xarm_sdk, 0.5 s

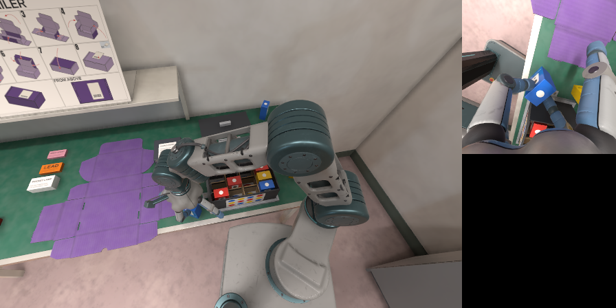R 212 336 99, 0 0 -100, 98 -21 0, 27, tips 0 -23 156, 113 0 147, 0 23 156, -112 0 147. Base. Head 6 56. Camera 11 171 743, 56 6 -83, 11 -99 0
arm.set_servo_cartesian([211.5, 336.1, 98.7, 179.9, 0.0, 78.0])
arm.set_gripper_position(146)
arm.move_thumb(0.0, -23.4, 156.2)
arm.move_index(112.9, 0.0, 147.1)
arm.move_middle(0.0, 23.0, 156.2)
arm.move_ring(-112.5, 0.0, 147.5)
base.move(0.0, 0.0, 0.0)
head.move(6.5, 55.9)

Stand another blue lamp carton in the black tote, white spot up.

arm.set_servo_cartesian([225.9, 329.1, 189.8, 179.9, 0.0, 87.6])
arm.set_gripper_position(67)
arm.move_thumb(0.0, -14.0, 152.2)
arm.move_index(106.0, 0.0, 152.5)
arm.move_middle(0.0, 7.5, 149.0)
arm.move_ring(-107.6, 0.0, 150.8)
